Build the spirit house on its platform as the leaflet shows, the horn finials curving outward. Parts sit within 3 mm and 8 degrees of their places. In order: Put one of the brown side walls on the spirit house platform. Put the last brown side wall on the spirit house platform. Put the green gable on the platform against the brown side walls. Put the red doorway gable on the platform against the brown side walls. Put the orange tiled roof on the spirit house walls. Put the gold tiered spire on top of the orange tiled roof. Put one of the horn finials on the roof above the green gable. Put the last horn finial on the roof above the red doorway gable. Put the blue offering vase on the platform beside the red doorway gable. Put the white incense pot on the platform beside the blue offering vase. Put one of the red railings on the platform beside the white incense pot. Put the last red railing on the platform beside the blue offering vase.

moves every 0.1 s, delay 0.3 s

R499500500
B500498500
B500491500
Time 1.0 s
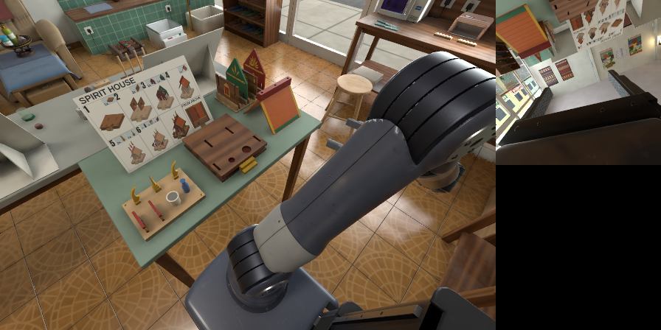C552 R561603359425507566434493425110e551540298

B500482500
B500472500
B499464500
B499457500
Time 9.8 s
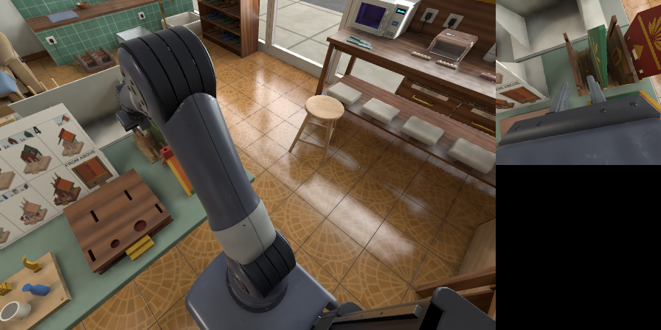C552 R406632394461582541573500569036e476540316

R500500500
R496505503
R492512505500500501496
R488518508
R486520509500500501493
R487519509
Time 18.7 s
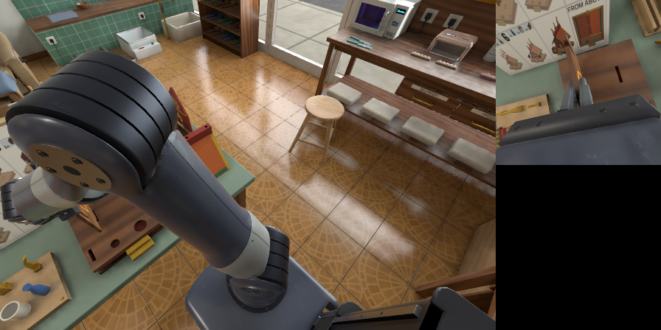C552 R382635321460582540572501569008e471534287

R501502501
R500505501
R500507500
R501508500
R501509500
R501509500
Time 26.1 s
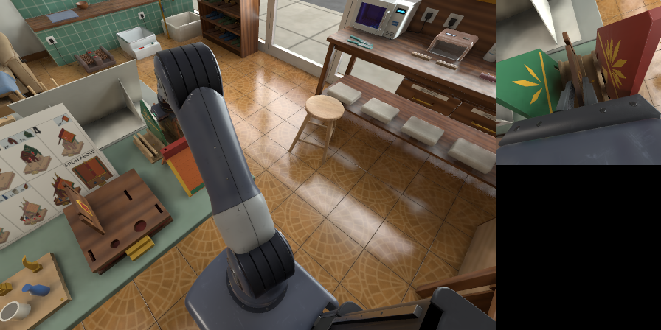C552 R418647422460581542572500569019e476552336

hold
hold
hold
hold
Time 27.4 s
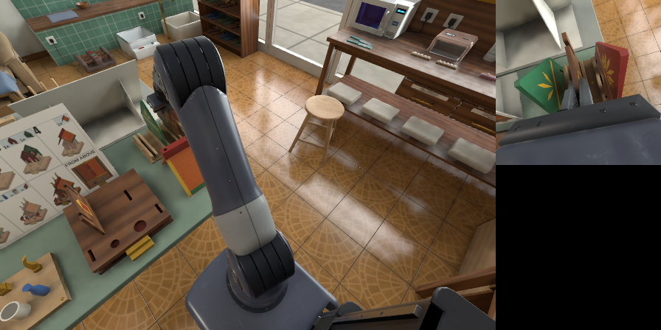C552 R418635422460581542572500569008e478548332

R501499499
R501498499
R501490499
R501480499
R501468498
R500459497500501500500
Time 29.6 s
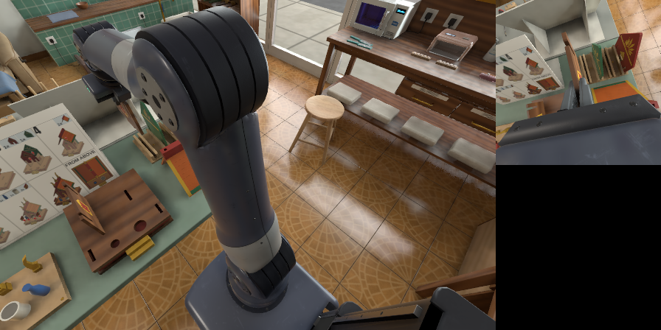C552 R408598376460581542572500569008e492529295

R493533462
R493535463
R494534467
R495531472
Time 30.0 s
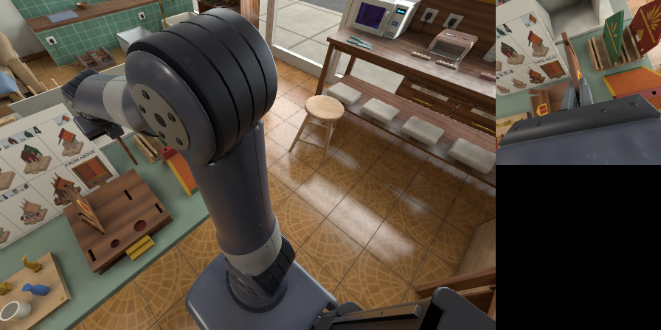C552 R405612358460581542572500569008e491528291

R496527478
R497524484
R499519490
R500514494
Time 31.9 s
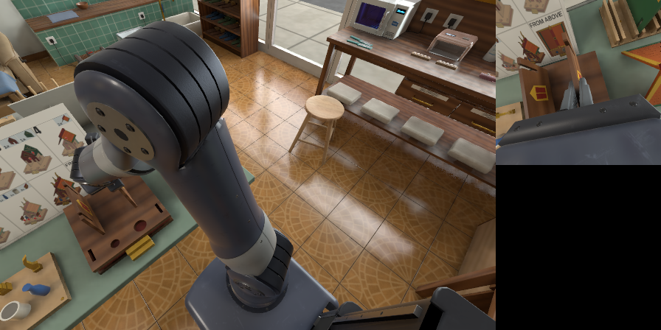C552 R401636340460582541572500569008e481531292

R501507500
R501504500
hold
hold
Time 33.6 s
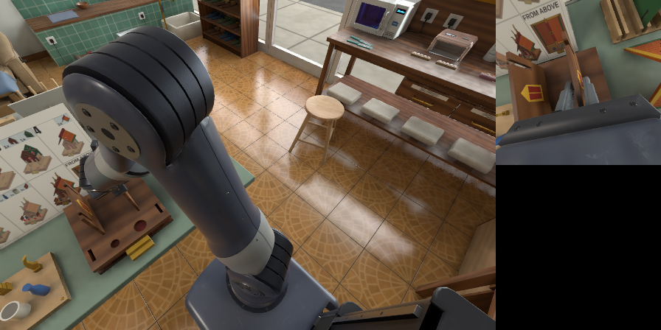C552 R402641340460582541572500569021e478532293

R509470496
R505469511
R500472529500500500507
R496477542
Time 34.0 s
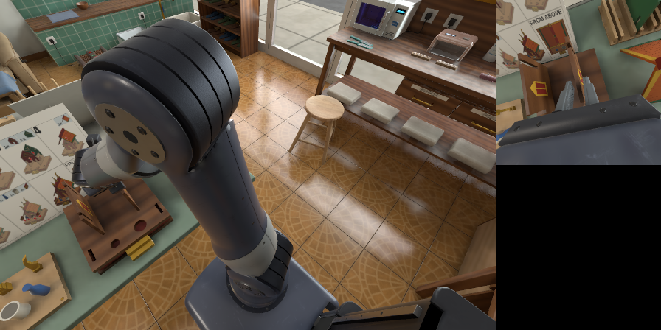C552 R404631338460582541572500569021e488529289

R496482547
R498486549
R499487551
R501489550
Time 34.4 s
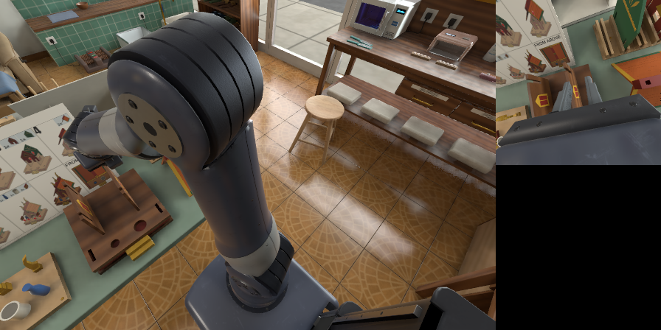C552 R403621354460582541572501569028e488529292

R503491549500500501508
R506492550
R509493549
R512495549
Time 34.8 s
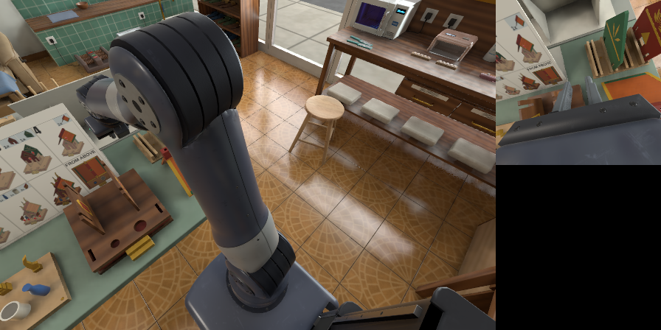C552 R403616376459582541572501569030e484532302

R514498546
R515503540
R514508533
R508511521
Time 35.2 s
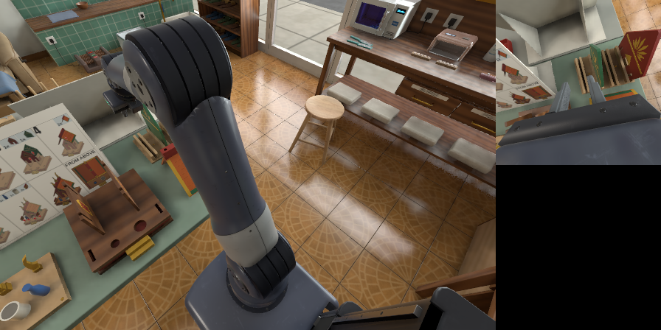C552 R408614397459581541572501569036e482536312

R503511510
R501507504
hold
hold
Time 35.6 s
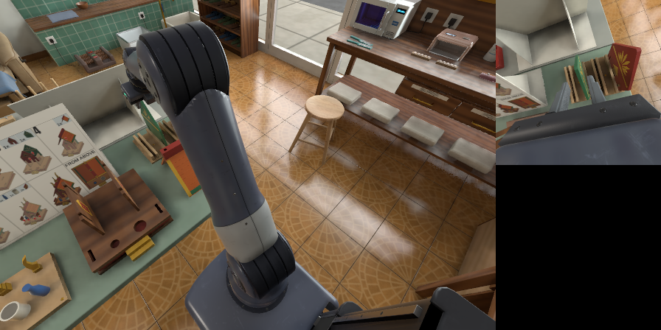C552 R411618408459581541572501569036e480540319

hold
hold
hold
R500499498
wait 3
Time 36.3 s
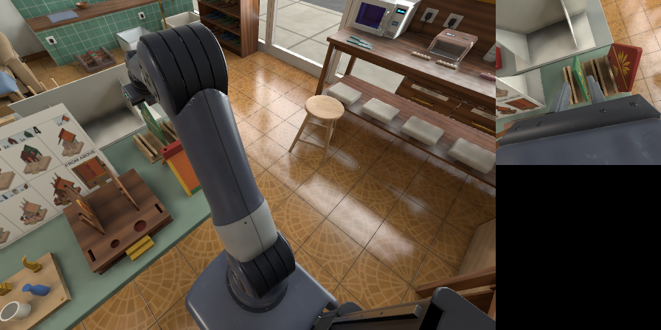C552 R411619408459581542572501569036e480540320

R498507503
R494514507500500500490
R491519509
R490519509501500500489
R492516508
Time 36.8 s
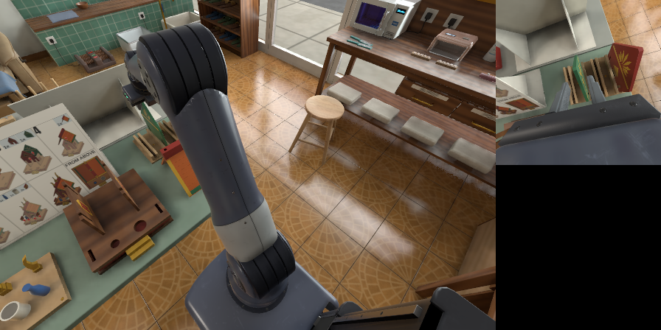C552 R410621409459581542572501569034e478541322

R494513507500500500500
R497506504
hold
R501499499
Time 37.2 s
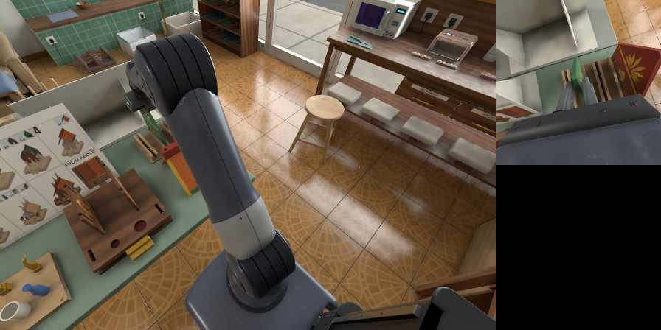C552 R406629413459581542572500569019e474546327

R501499499500500500481
hold
hold
hold
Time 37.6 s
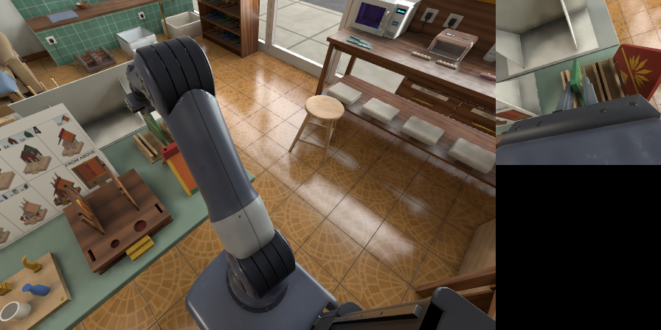C552 R405630414459581542572500569019e474547327

hold
hold
R501492499
R501485499
R501478500
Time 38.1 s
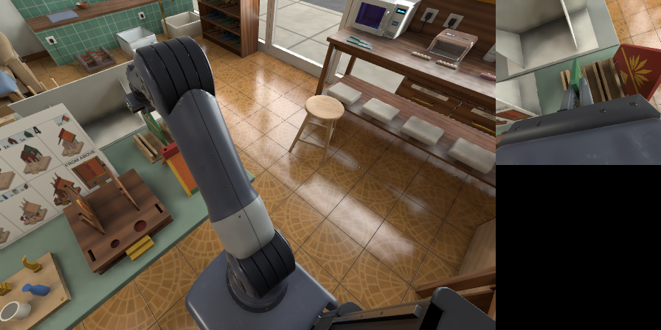C552 R405630414460581542572500569008e474547327

R501475500
R501478499
R501484499
R501491499
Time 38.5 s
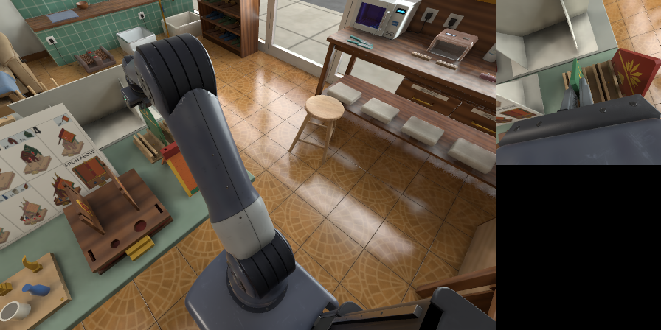C552 R405622413460582542572500569008e475545325

R501497500
hold
hold
R500493498500497500500
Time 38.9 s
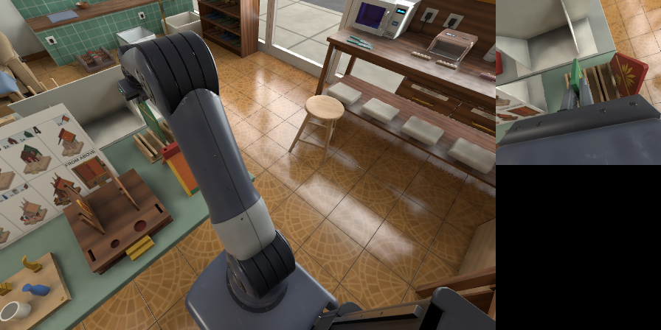C552 R405618413460581542572500569008e476544324

R499486495500493500500
R497481490501489500500
R494479484501486501500
R492478478500484501500
R491479474499483500500
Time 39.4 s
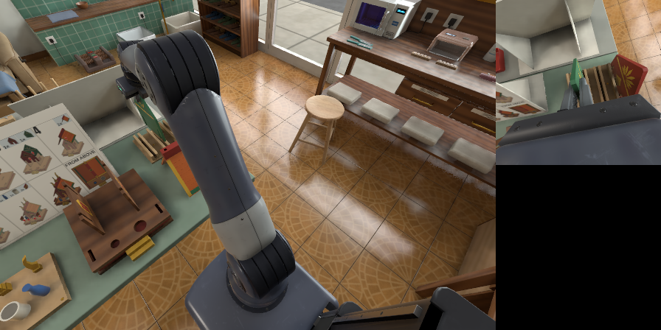C552 R405614412457581539567500574008e477543323

R489479470500482500500
R488481468500482500500
R488482468500482500500
R488483467500482500500
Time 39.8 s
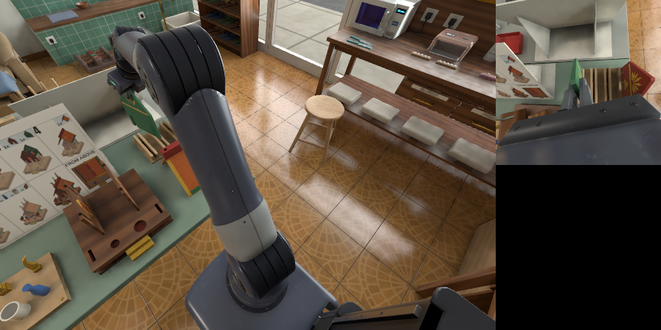C552 R401605402448581527547500588008e480539319

R489484467500482500500
R488484465500481500500
R488485465500481500500
R489486466500482500500
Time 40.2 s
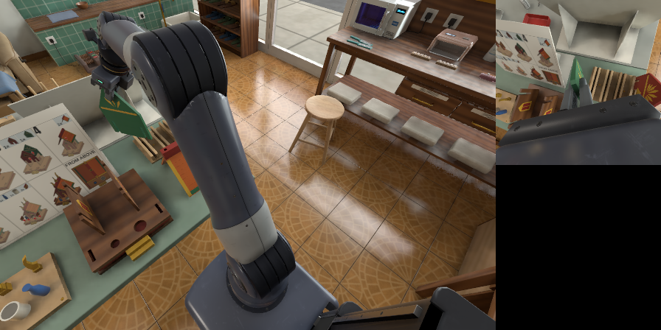C552 R395598388443581512521500598008e480537315

R489487467500483501500
R489488467499482501500
R490489466499481500500
R490491468500482500500
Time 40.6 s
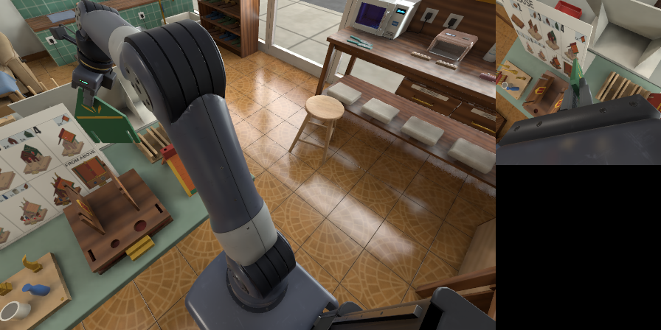C552 R390592373442581497493499600008e479536312

R490492468500482500500
R491494469500482500500
R492496471500482500500
R493499474500482500500
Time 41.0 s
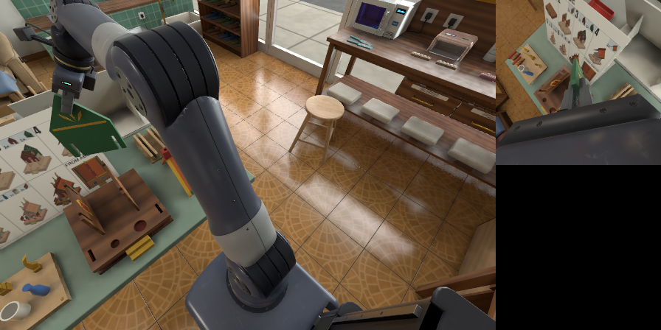C552 R385588358445581481466499594008e476537311

R494503478500483500500
R496506484500487501500
R499507491499490501500
R501506495499493500500
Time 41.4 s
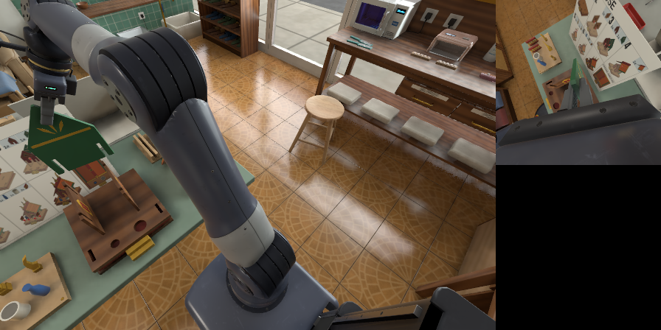C552 R381587346453582467441499581008e472539311

R501504498
hold
hold
hold
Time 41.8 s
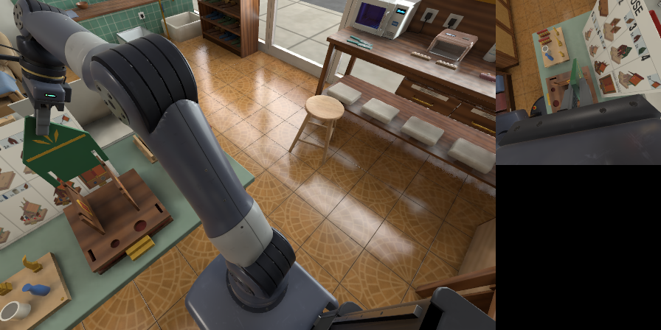C552 R380591342458581460431499572008e470541312

hold
hold
R502498501
hold
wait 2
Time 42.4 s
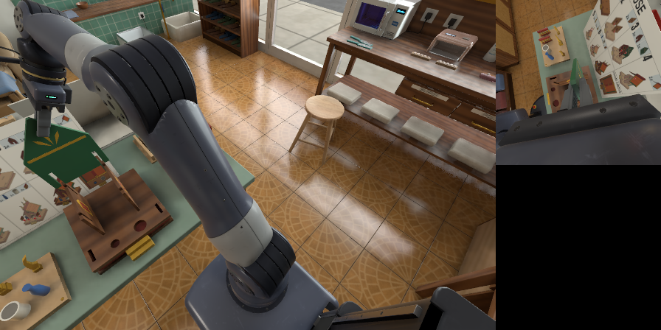C552 R380591343458581460431499572008e470541312

R500502499
R500505499
R500506500
R501507500
R501511499
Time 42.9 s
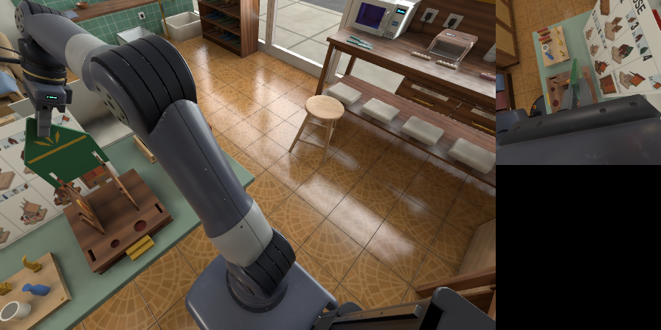C552 R380592342458581460431499572008e470541312

R501515499
R501519500
R502522500
R502523500
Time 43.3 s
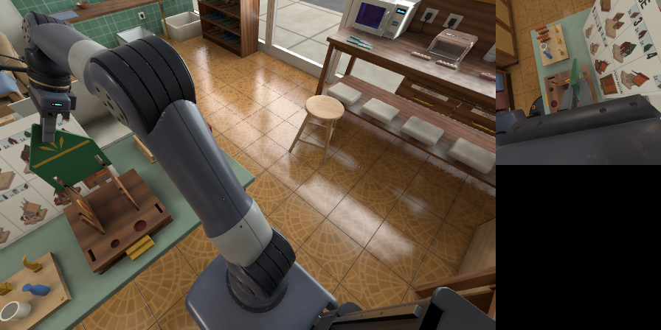C552 R379597342458581460431499572008e469541313

R501524500
R501524500
R501524500
R501520500
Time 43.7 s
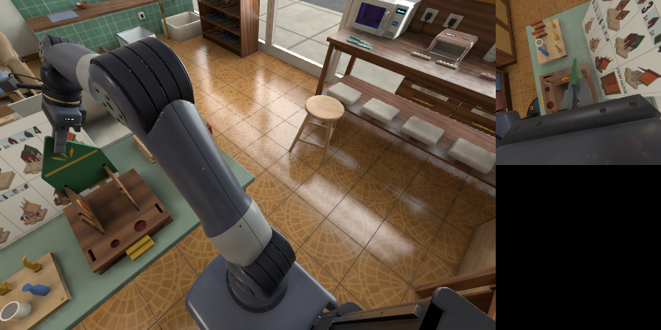C552 R379608343457581460431499572008e468542314

R502519500
R502515500
R501510500
R501504499501500500500
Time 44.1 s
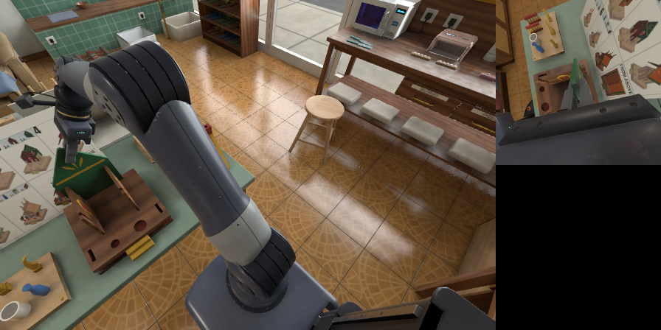C552 R379618343458581460431499572008e466544315

hold
hold
hold
R501501500500500500514
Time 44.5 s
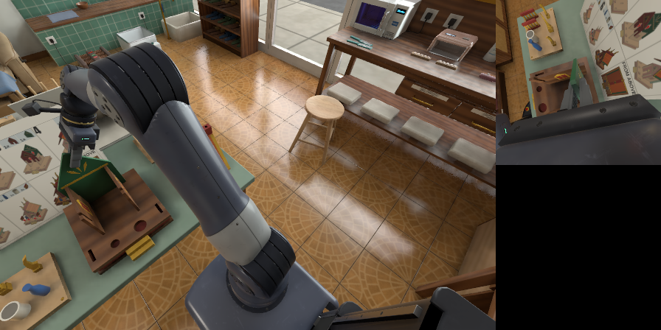C552 R379621343457581461431499573008e466544315

hold
hold
hold
hold
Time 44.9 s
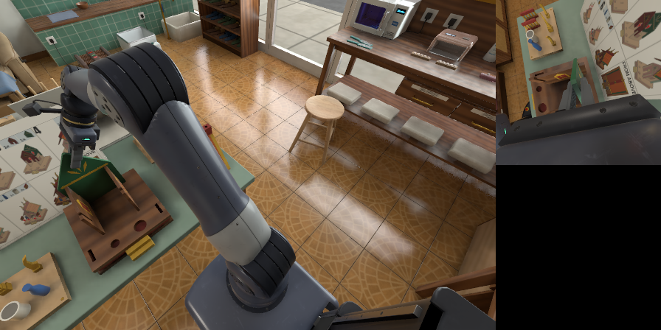C552 R379621343457581461431499573021e466544316

hold
R504490502
R507481505
R510474508500501500500
R512472511500504500500
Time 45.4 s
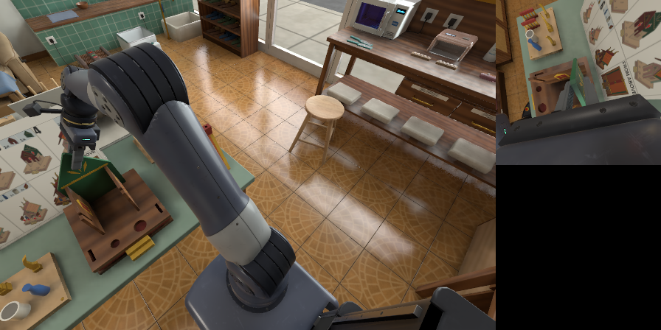C552 R380620343457581461431499572022e466544315

R514475517500510500500
R517482523500515500503
R520488528499517501500
R523491531499518501500
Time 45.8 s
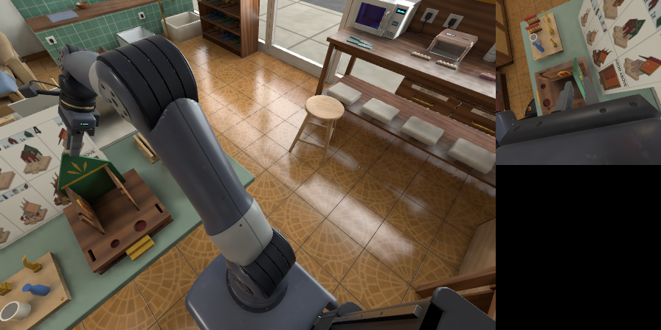C552 R384609348455581464437499577022e471541314

R523495532500518500500
R523497534500519500505
R524499535500518501500
R525500537500518501500
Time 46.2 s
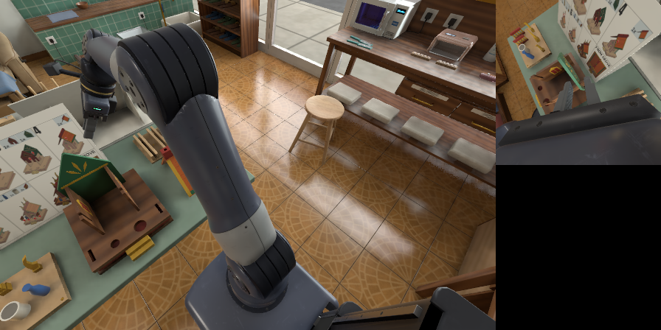C552 R393605362446581477460499592025e479537314

R525501537500518500500
R525502537500518500500
R524503536501518501500
R525504536501518501506
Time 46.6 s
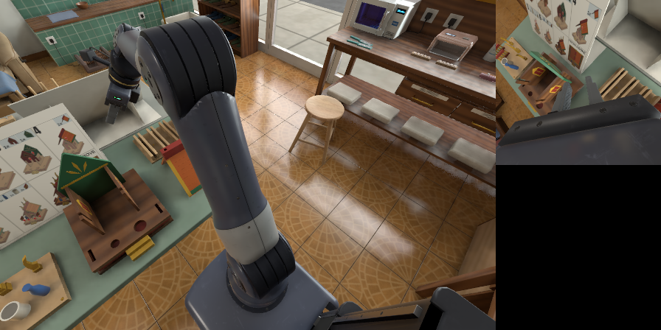C552 R404605378441580492487500599030e484536315

R525504536500518500500
R525505538500519500500
R524506537501519500500
R523506535501518500500
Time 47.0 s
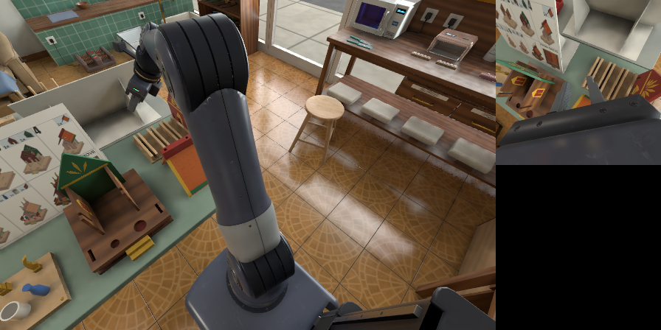C552 R415607394440580509514500599036e488537318

R522507535500518501500
R522509534501518501500
R520510533501518500500
R517511530501517500500
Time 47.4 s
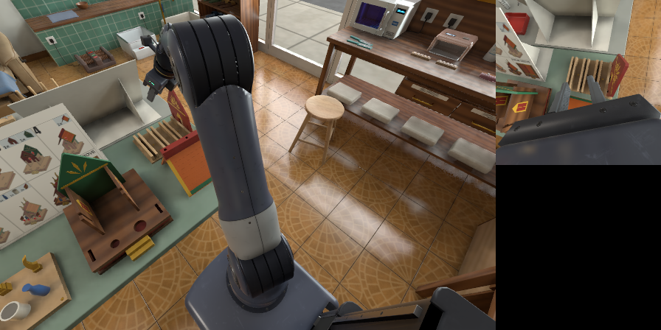C552 R425610411444579525541500591036e489538322

R514513526501516501500
R509513520501514501500
R504511513500511500500
R501508506500507500500
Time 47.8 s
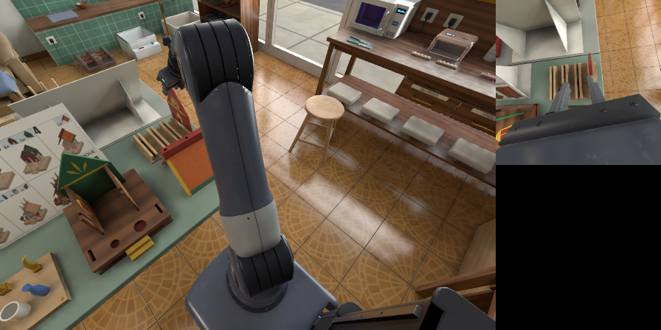C552 R432615424452578539563500577036e489541327

R500503502
hold
hold
hold
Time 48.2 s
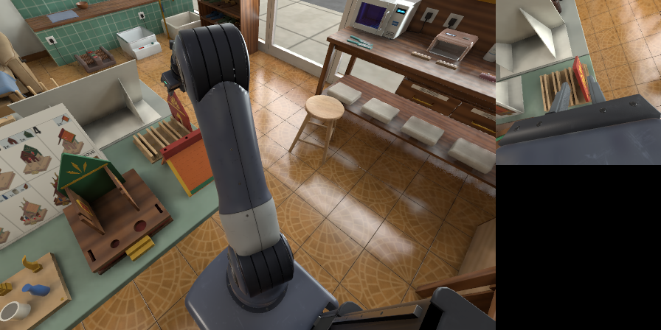C552 R433619428456578544572501570036e488543329

hold
hold
hold
R500500499
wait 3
R497506503
R493514507500501500490
R490518510
R490518510500500500487
